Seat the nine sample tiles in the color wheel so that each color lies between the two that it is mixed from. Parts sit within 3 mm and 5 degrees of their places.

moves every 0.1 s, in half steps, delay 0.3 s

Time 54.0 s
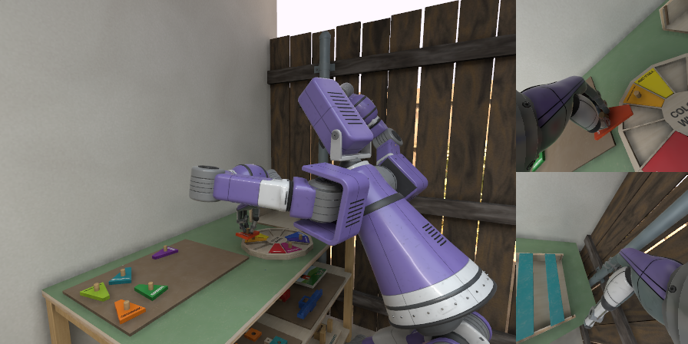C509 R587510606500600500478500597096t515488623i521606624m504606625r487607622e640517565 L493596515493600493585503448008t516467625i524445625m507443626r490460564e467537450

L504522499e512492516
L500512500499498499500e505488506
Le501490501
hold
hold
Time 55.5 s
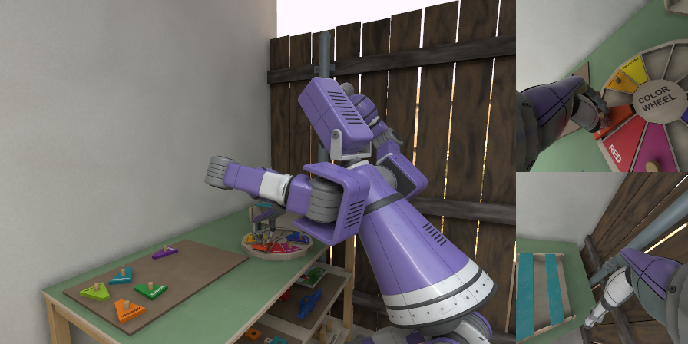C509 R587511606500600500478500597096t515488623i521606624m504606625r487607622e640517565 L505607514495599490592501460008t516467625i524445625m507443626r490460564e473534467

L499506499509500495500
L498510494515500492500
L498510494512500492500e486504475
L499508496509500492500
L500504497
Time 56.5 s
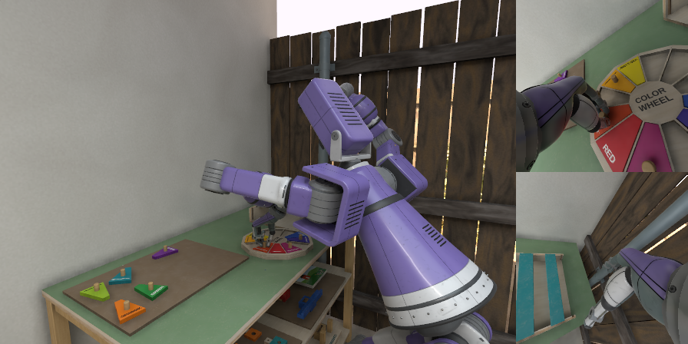C509 R587510606500600500478500597096t515488623i521606624m504606625r487607622e640517565 L505610515501600500592499460008t516466624i524445625m507443626r490460564e471536463

L500496500t500501500i500499500m500499500r500500501
L500494500t500502500i500498500r500500501
L500494500t500502500i500497500m500498500
L500486500t500503500i500497500m500497500
L497474500t500505500i500493500m500493500
L480460502501504501500t500510500i500488500m500488499r500500501
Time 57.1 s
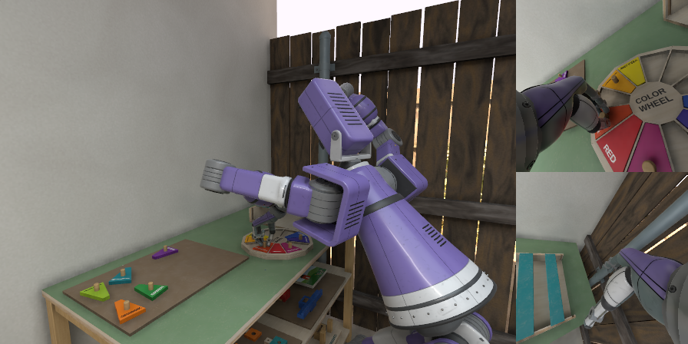C509 R587511606500600500478500597096t515488623i521606624m504606625r487607622e640517565 L505609515501600500592499460011t515468625i524443625m507441626r490460564e471536462

L456452502500508500500t500511499i500486500m500487499
L422460502500514500500t500507500r500500501e479474409
L392474502500522500500r500500501e480492392
L375486501500524500500m499499500e481508386
L375494498501524501500e490516402
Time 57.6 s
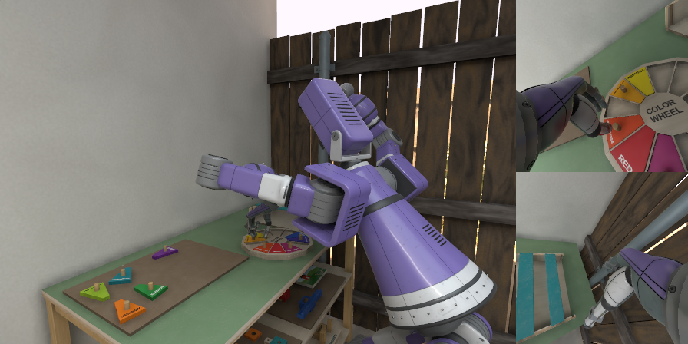C509 R587511606500600500478500597096t515488623i521606624m504606625r487607622e640517565 L496599515501600500589499455037t515480624i524428625m507427625r490460565e468530451

L375498498501524501500e497516418
L374500497501524501500
L373502492501524501500
L377502491501524501500
L373500489501526501500
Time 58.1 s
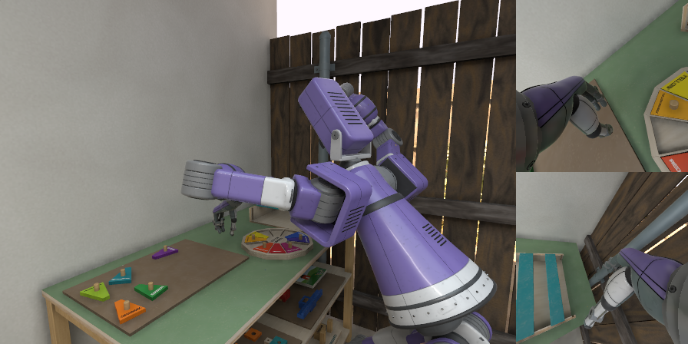C509 R587511606500600500478500597096t515488623i521606624m504606625r487607622e640517565 L465597515501600499578499437039t515480625i524427625m506426625r490460566e466532429

L375500488501524501500e500506494
L376504487501524501500
L379508487501524501500
L402514488501520501500
L427516490501514501500
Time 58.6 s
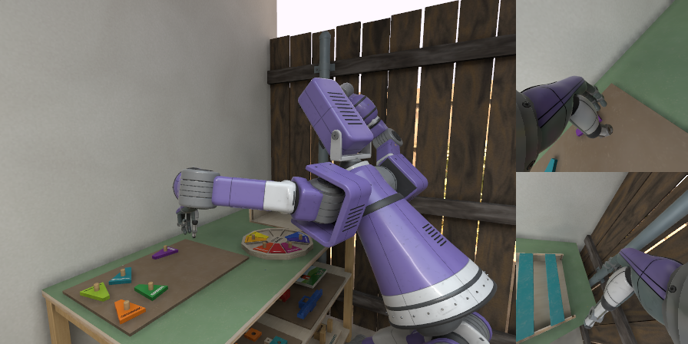C509 R587511606500600500478500597096t515488623i521606624m504606625r487607622e640517565 L431597513500600500561500421039t515480625i524427625m506426625r490460566e466536421

L458520495500508503500
L482522497499504501500
L494516500
L500508500
L500504500
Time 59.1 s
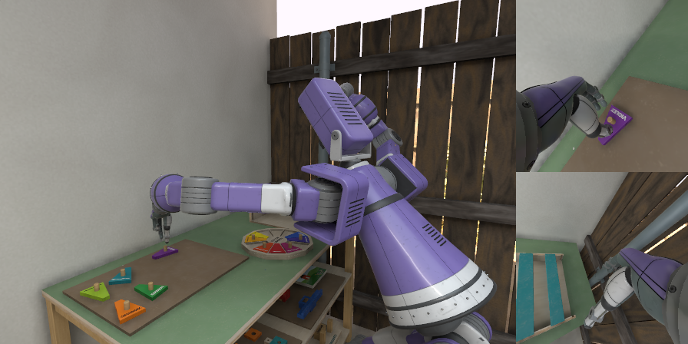C509 R587511606500600500478500597096t515488623i521606624m504606625r487607622e640517565 L411601510500600500550500413039t515480625i524427625m506426625r490460566e464542428

hold
hold
hold
L501514501t500494500i499504500m500504500
L504528502
L503532500t500494500i500504500m500504500
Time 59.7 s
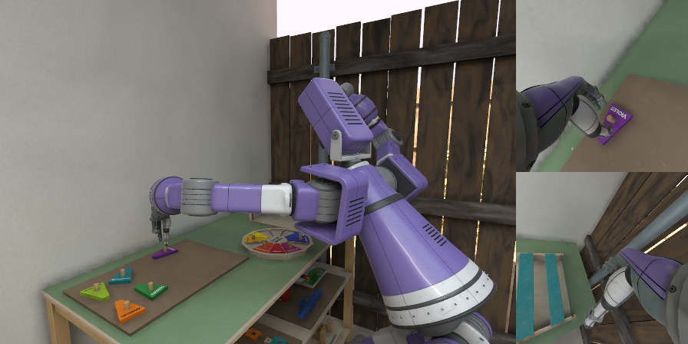C509 R587511606500600500478500597096t515488623i521606624m504606625r487607622e640517565 L410603510500600500550500413039t515480625i524427625m506426625r490460566e464543429

L500526500t500495500i500504500m500504500
L500520500t500495500i500504500m500504500
L500512500t500495500i500504500m500504500
Lt499495500i500504500m500504500
Lt499496500i500504500m500504500
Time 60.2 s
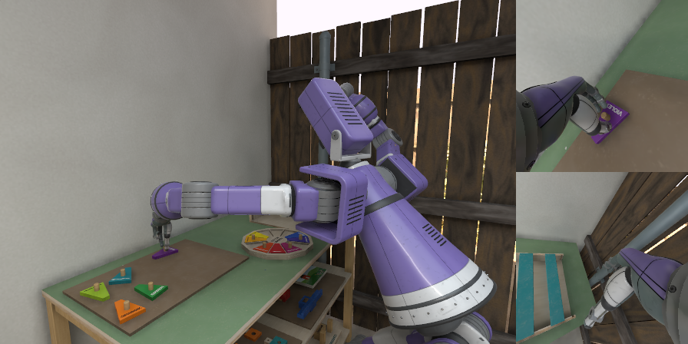C509 R587511606500600500478500597096t515488623i521606624m504606625r487607622e640517565 L411609510500600500550500413028t515473625i524431625m506431625r490460566e464546430

Lt500495500i500504500m500504500
Lt500495500i500504500m500504500
Lt500495500i500504500m500504500
Lt500495500i500504500m500504500
Lt500500499m500505500
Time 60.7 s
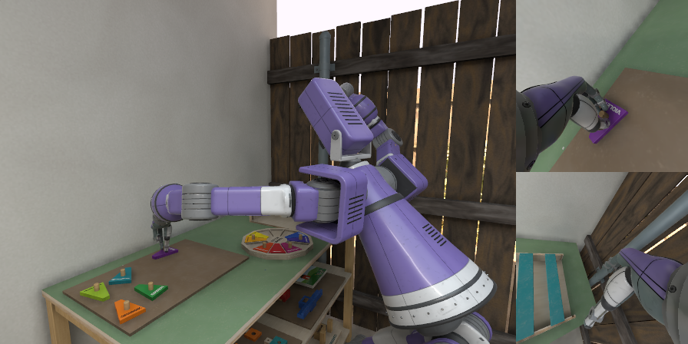C509 R587511606500600500478500597096t515488623i521606624m504606625r487607622e640517565 L411610510500600500550500413014t515466625i524438625m506437625r490460566e464547430

Lt500497499i500501500m500501500
Lt500496498r500500499
Lr500500498
hold
Lm500501499
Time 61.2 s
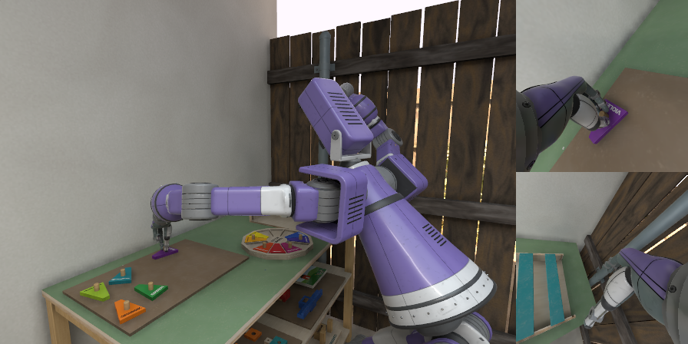C509 R587511606500600500478500597096t515488623i521606624m504606625r487607622e640517565 L411610510500600500550500413008t515464625i524441626m506441626r490460566e464547430

L500498500
L500486500e500490500
L501468501e502482496
L515448502501506499500e502472487
L534440502501512499500e503474476
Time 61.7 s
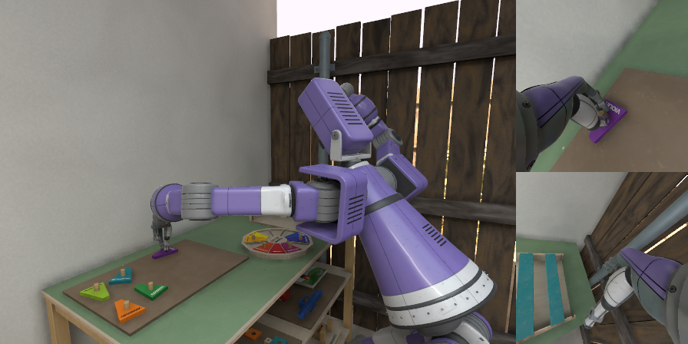C509 R587510606500600500478500597096t515488623i521606624m504606625r487607622e640517565 L411609510500600500550500413008t515463624i524440626m506440625r490460564e464546430

L566446505501524499500e505478463
L600460510501536499500
L617474511503542497500
L621488510502544496500
L621498510502544496500
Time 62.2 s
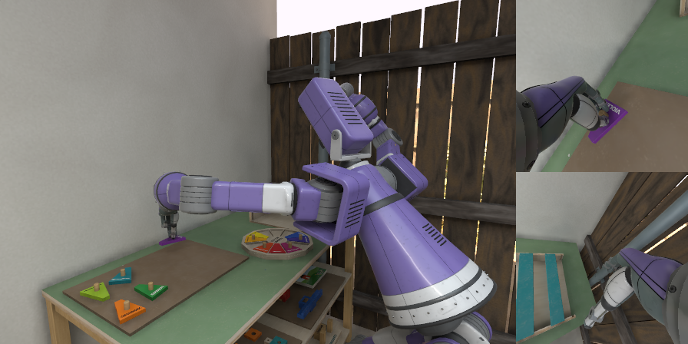C509 R587510606500600500478500597096t515488623i521606624m504606625r487607622e640517565 L425596512500600501534501406008t515462624i524440626m506440625r490460564e465540422

L623500512503544495500e501500489
L621500513502544493500e500498497
L621500513500544494500e497500508
L623502512500544494500e496502514
L623500512502544496500e496500522
